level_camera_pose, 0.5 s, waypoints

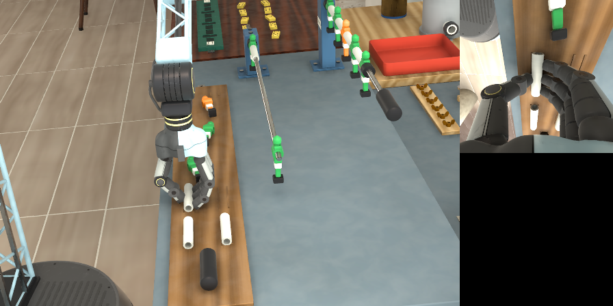R -165 850 1388, 0 100 0, 100 0 5, 12, tips 0 -18 174, 30 18 178, 0 18 177, -30 18 177. Camera 873, -4 48 88, 100 8 0
R459712597500600500600500505012t500500500i500500500m500500500r500500500

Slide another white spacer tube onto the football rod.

R463706593499600500600501504000t500536478i500477490m500477490r500477490
